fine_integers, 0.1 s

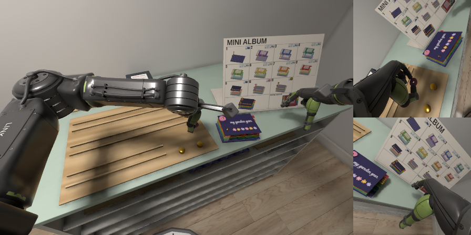R 521 -366 897, 0 0 -100, 98 19 0, 96, tips 15 -11 123, 24 104 125, 7 106 126, -10 40 66, -21 39 59. L 448 -16 887, 0 1 -100, -97 23 0, 9, tips 17 -30 107, 18 -63 108, 6 -44 68, -10 -41 60, -21 -41 55. Base. Head 6 46. Camera 102 6 1275, 69 7 -72, 10 -100 0
52057,-36602,89729,19977,24195,-21,9600,1472,-1144,12324,2374,10401,12491,660,10559,12589,-977,4045,6632,-2098,3904,5941,44816,-1565,88715,-19457,24591,154,881,1748,-2951,10662,1768,-6300,10799,645,-4365,6763,-968,-4123,6013,-2126,-4068,5469,0,0,0,998,7986

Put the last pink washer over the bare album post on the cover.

52065,-36619,89652,19976,24193,-18,9600,1481,-1149,12346,2383,10467,12465,663,10517,12580,-979,4047,6638,-2161,3873,5953,45685,-6386,88644,-19368,24663,127,605,1733,-3089,10533,1815,-6055,10672,643,-4365,6753,-975,-4133,5980,-2070,-4032,5498,-2,-5,-2,1000,7984
